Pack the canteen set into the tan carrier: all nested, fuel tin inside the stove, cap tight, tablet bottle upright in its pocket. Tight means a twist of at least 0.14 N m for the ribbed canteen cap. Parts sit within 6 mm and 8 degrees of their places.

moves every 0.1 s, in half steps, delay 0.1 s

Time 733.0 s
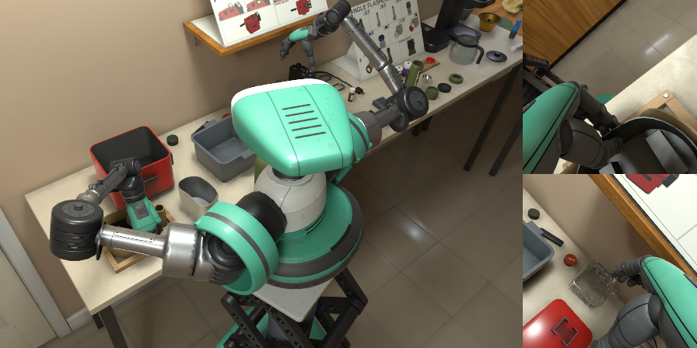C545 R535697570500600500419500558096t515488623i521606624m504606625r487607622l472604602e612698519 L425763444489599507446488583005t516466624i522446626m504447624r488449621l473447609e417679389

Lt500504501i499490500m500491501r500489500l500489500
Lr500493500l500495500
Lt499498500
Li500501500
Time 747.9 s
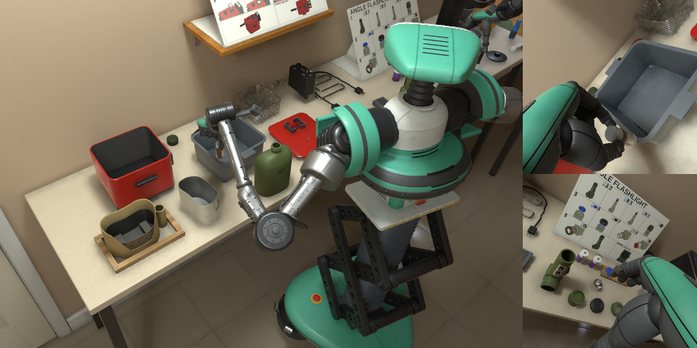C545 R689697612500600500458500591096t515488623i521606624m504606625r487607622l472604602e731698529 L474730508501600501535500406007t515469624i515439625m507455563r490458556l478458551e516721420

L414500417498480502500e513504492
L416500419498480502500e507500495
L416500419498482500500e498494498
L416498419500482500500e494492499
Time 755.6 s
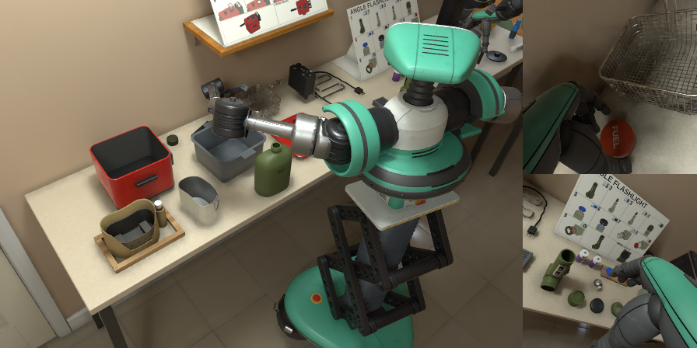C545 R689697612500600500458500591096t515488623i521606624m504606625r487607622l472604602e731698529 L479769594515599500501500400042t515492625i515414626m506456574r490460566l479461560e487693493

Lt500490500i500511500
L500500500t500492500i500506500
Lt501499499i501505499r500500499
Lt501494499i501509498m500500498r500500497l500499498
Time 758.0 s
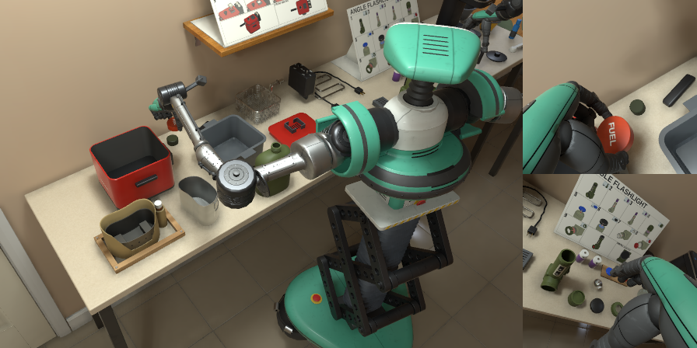C545 R689697612500600500458500591096t515488623i521606624m504606625r487607622l472604602e731698529 L439729532512599510563501422029t515484624i515425625m506455563r490457556l478458550e492699440

L457490396498470500500
L461496394498470502500
L463498393498472502500e533532466
L467500391498472500500e532530470
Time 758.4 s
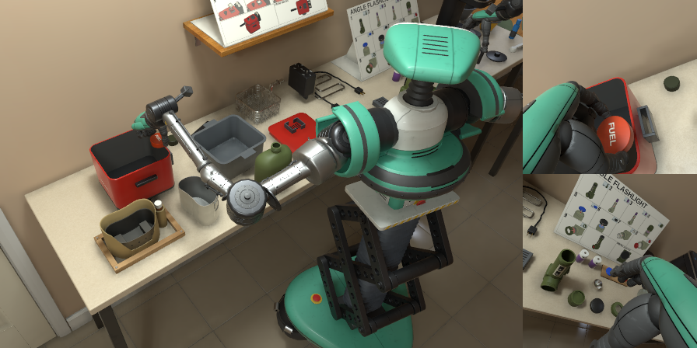C545 R689697612500600500458500591096t515488623i521606624m504606625r487607622l472604602e731698529 L430727509509599512578500438029t515484624i515425625m506455563r490457556l478458550e499707431

L470502389498470500500e530526474
L472506390498470500500
L473514392500472500500
L477526394500472500500
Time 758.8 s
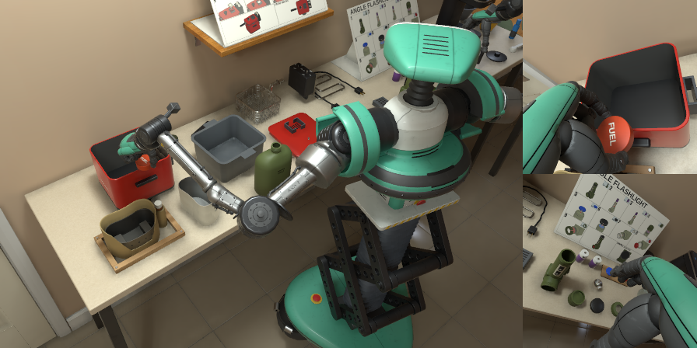C545 R689697612500600500458500591096t515488623i521606624m504606625r487607622l472604602e731698529 L424728486507599514590500456029t515484624i515425625m506455563r490457556l478458550e506713425

L481536395498472500500e535522476
L483540397498474500500e535524480
L482542403498476502500e530520484
L484536417498478502500e526516487
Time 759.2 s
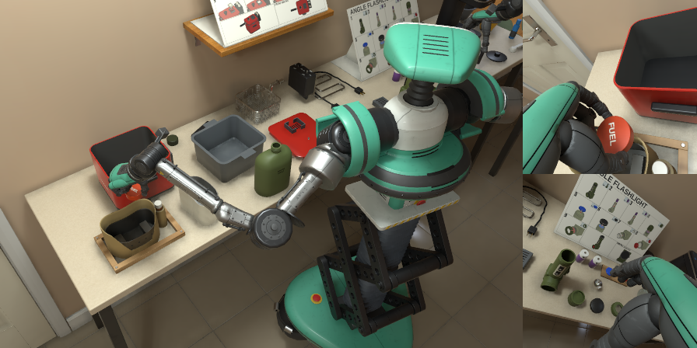C545 R689697612500600500458500591096t515488623i521606624m504606625r487607622l472604602e731698529 L419736464504599515597500475029t515484624i515425625m506455563r490457556l478458550e513717420

L488528434500482500500
L494514465500490500500
L498504488
hold
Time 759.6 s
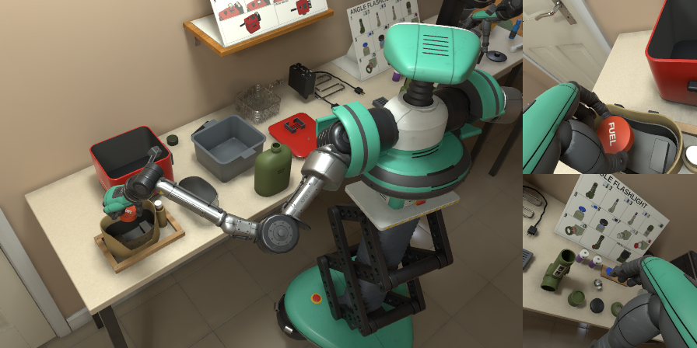C545 R689697612500600500458500591096t515488623i521606624m504606625r487607622l472604602e731698529 L417742453503599515599500485029t515484624i515425625m506455563r490457556l478458550e517720418

hold
L502522502500502502500
L504546501501504504500
L504560499502504502500
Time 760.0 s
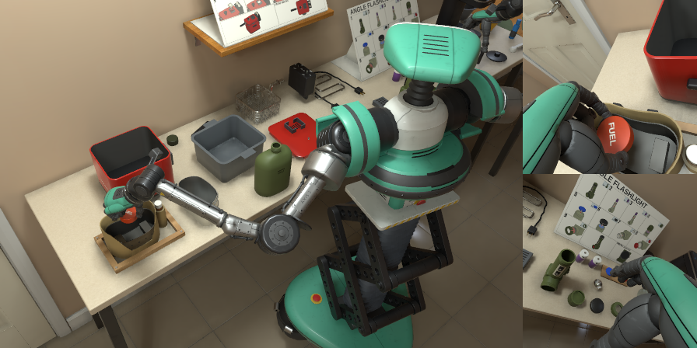C545 R689697612500600500458500591096t515488623i521606624m504606625r487607622l472604602e731698529 L417745453502599515599501484029t515484624i515425625m506455563r490457556l478458550e518720418

L502564498
L500566500e511522505
L500562500
L500548500
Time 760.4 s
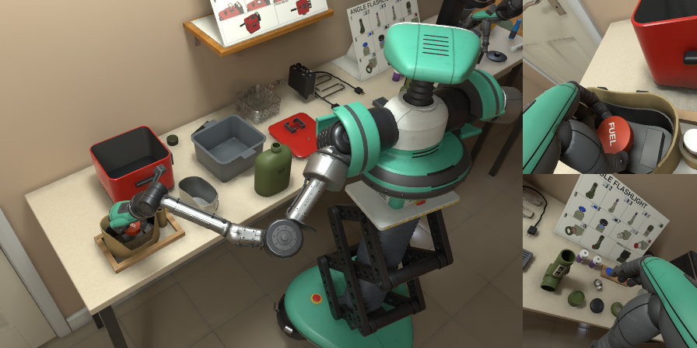C545 R689697612500600500458500591096t515488623i521606624m504606625r487607622l472604602e731698529 L418758453502599516598501483029t515484624i515425625m506455563r490457556l478458550e521724418

L500536500
L500526500
L502524500t500490499i501510499
L500514498t500497500i500503500
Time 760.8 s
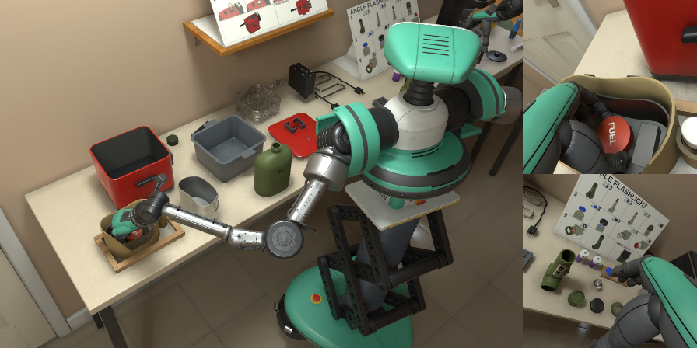C545 R689697612500600500458500591096t515488623i521606624m504606625r487607622l472604602e731698529 L418766453502599515598501483029t515484624i515425625m506455563r490457556l478458550e522726418

Lt500501500i500499500
Lt500501500i500499500
Lt500502500i500499500
Li500499500
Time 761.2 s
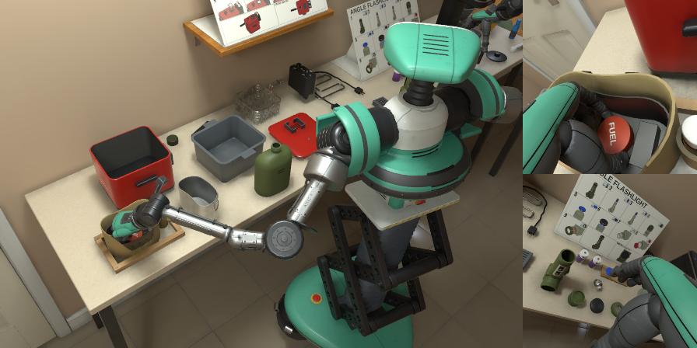C545 R689697612500600500458500591096t515488623i521606624m504606625r487607622l472604602e731698529 L417767453502599515598501483031t515485625i515423626m506455563r490457556l478458550e522726418

hold
hold
L502498500496500498500
L502498498491500493500t499502500
L502498498489500493500
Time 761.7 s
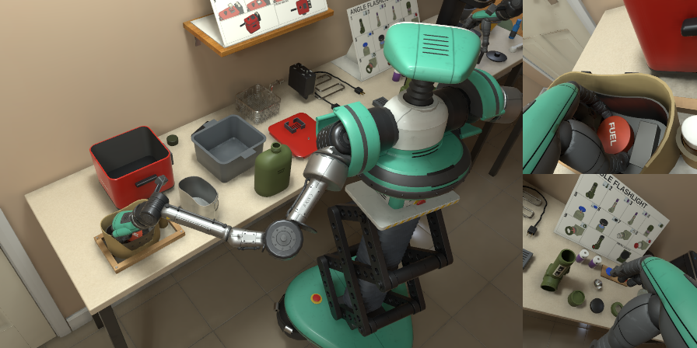C545 R689697612500600500458500591096t515488623i521606624m504606625r487607622l472604602e731698529 L418767453503599513598499483031t515485625i515422626m506455563r490457556l478458550e522726418

L502500498489500493500t499502499i500499499
Lt499503499
L500500498498500498500
hold
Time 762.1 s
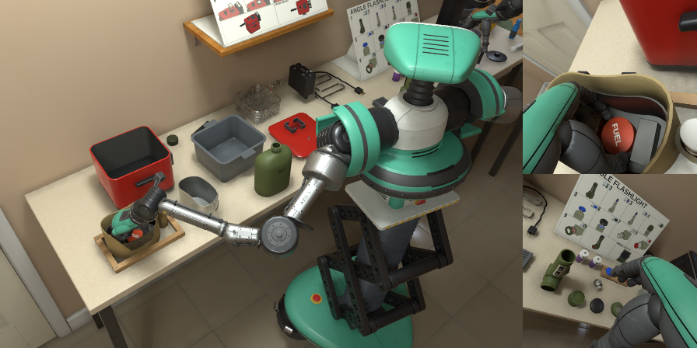C545 R689697612500600500458500591096t515488623i521606624m504606625r487607622l472604602e731698529 L418767452507599507598494483031t515485624i515423625m506455563r490457556l478458550e519723419

Lt499504500
L500498498
L500494498i499498501
L500486500t499505500i499497501
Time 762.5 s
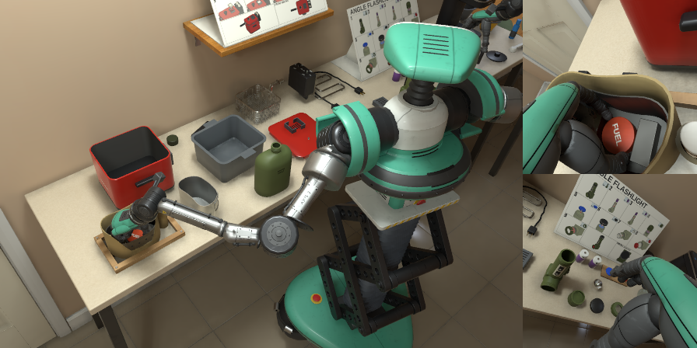C545 R689697612500600500458500591096t515488623i521606624m504606625r487607622l472604602e731698529 L418767452508599508598494483031t515485624i515423625m506455563r490457556l478458550e519723419

L500476500e500500500
L500470498t499507500i500495500e498498500
L502466500i500498500e496494499
L502460500t499506500e494492499
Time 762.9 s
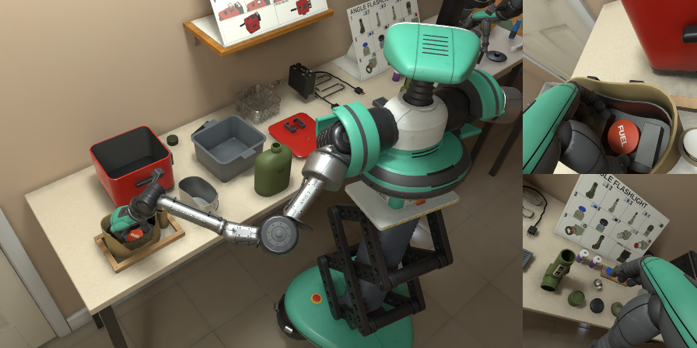C545 R689697612500600500458500591096t515488623i521606624m504606625r487607622l472604602e731698529 L418762452508599507598494483038t515490624i514419625m506455563r490457556l478458550e518723419

L500454500t500499500m500501502r500501502l500501501
L500452500t500497501m500501505r500502504l501502504
L500450502t500495500m500500506l500501503
L500454502m500500506r500503504l501501505
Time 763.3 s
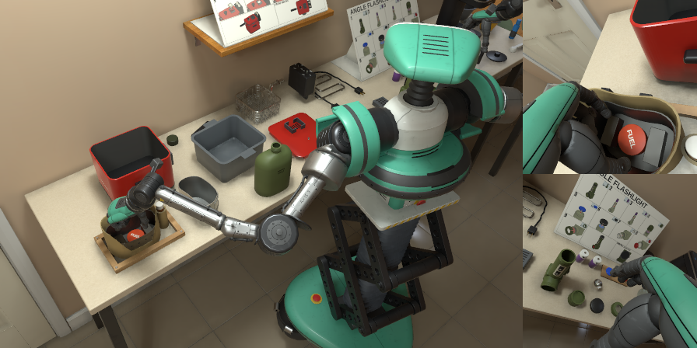C545 R689697612500600500458500591096t515488623i521606624m504606625r487607622l472604602e731698529 L418753452507599508598494483038t515491624i514419626m506456566r490458559l478460553e517720418

L500470502m500500506r500501505
Lm500501505l500500503
Lr500499503l500500502
Li501500500r500500502l500500502
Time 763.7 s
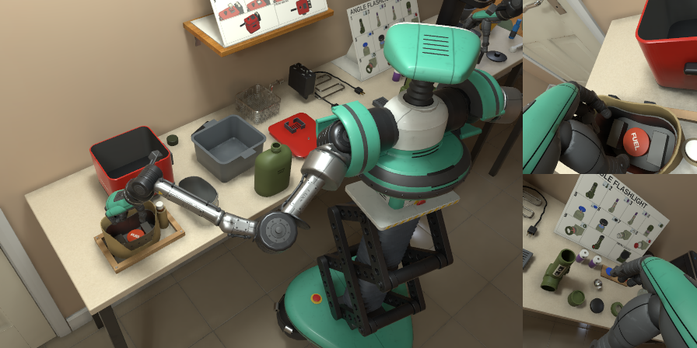C545 R689697612500600500458500591096t515488623i521606624m504606625r487607622l472604602e731698529 L418748452507599508598494483035t515488624i514419626m506457573r490460564l478460557e516718418

Lr500500502
hold
Lt500501500i500498500m500500501
Lt500506501i501492501m499499512r500500503l500501501
Lt500514501i503486501m498486534r499498527l502504513
Lt501520500i505480499m498456548r496473551l500492538
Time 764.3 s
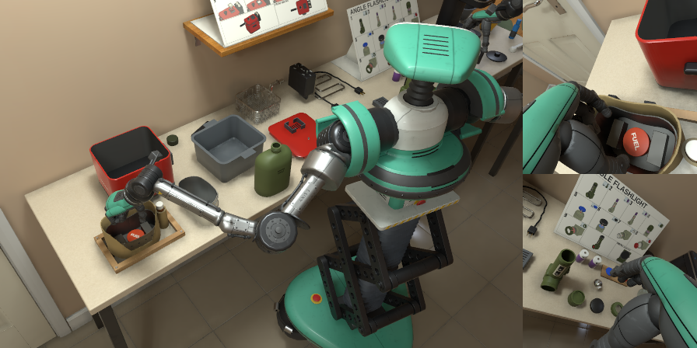C545 R689697612500600500458500591096t515488623i521606624m504606625r487607622l472604602e731698529 L418748452508599508598494483038t515489624i515416626m506457577r490460566l478460559e516718418

Lt501518498i505486498m498442538r496445551l495460548
Li503490498m500458518r499443529l491438532
Li502494498m500477501r501462506l493445507
Lm500489499r501480498l499473495
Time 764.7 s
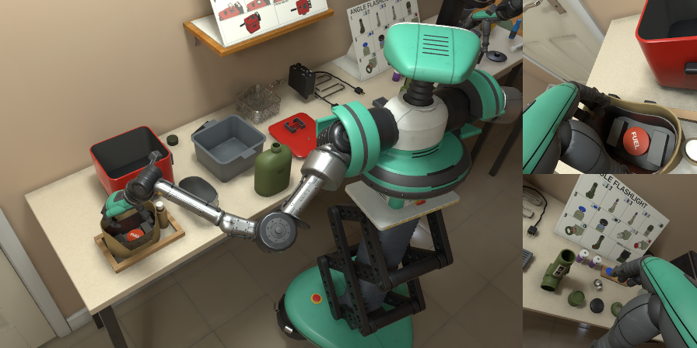C545 R689697612500600500458500591096t515488623i521606624m504606625r487607622l472604602e731698529 L418748452508599508598494483094t515510624i521398625m504405626r486414623l474427610e516718418

Li501497499r500489499l500488494
L500494500t500496501i500502501m500501500r500499499l500498499
L504472502500498500500i500504501m500504500r500503500
L515456512498490500500e498496500
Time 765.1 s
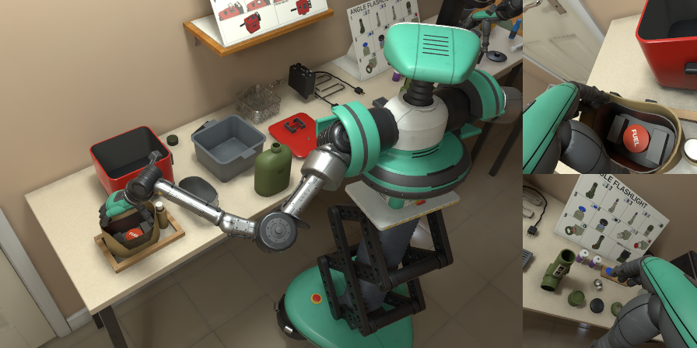C545 R689697612500600500458500591096t515488623i521606624m504606625r487607622l472604602e731698529 L418747452508599508598494483096t515511623i521394624m504395625r488395622l472399604e516718418

L544462532496474501500m500501500e515506492
L572478551494458501500e526508485
L589492564494450501500e524504485
L592500568494446503500e511502493
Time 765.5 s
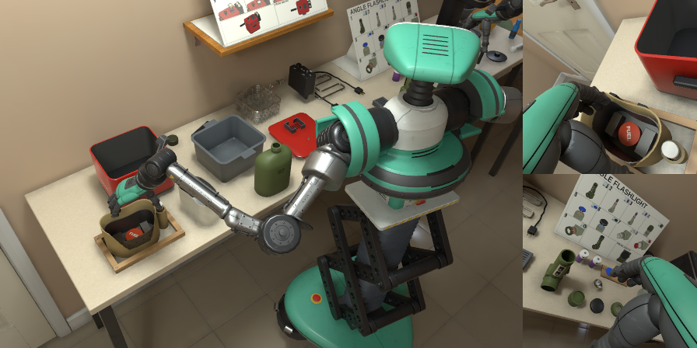C545 R689697612500600500458500591096t515488623i521606624m504606625r487607622l472604602e731698529 L427740458506600506600494501094t515508624i521398625m504399625r488398622l472399604e519719416

L594506570494446501500e496498501
L592506568494446501500e475474507
L590504568494446501500e457446509
L585504563494450501500e443432519
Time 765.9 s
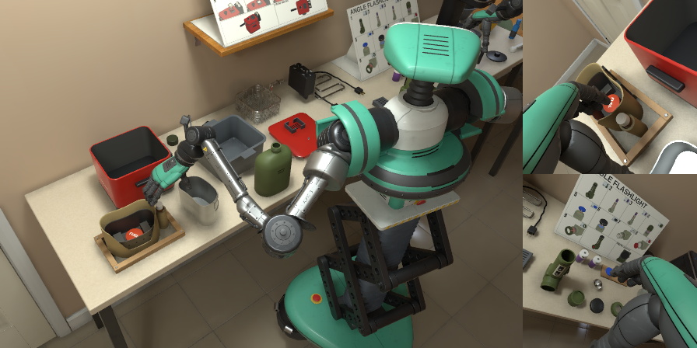C545 R689697612500600500458500591096t515488623i521606624m504606625r487607622l472604602e731698529 L446740472501600504592498539094t515508624i521398625m504399625r488398622l472399604e519717415

L572504551494458499500e442434529
L554504537494468499500e452450528
L528502520e474474517
L509502507500494498500
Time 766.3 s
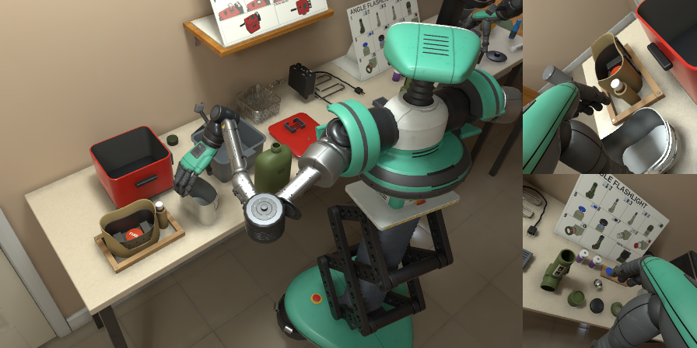C545 R689697612500600500458500591096t515488623i521606624m504606625r487607622l472604602e731698529 L461741483499600500576501566094t515508624i521398625m504399625r488398622l472399604e509705420

hold
hold
L502520500502502500500e505488493
L502540500502504500500e507480489
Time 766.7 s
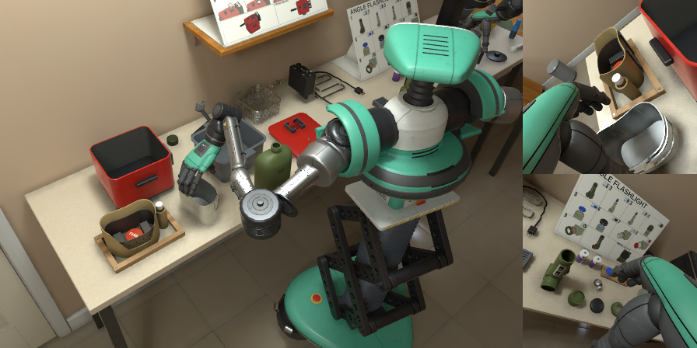C545 R689697612500600500458500591096t515488623i521606624m504606625r487607622l472604602e731698529 L462741484499600500574500568094t515508624i521398625m504399625r488398622l472399604e507704421

L502546498e505478491
L502542498t500496500i500504500m500503500r500502500l500502501e502476496
L500536498t500490500i500510500m500509500r500508500l501507503
L500528500t500487500i500513500m500512500r500511500l501509504
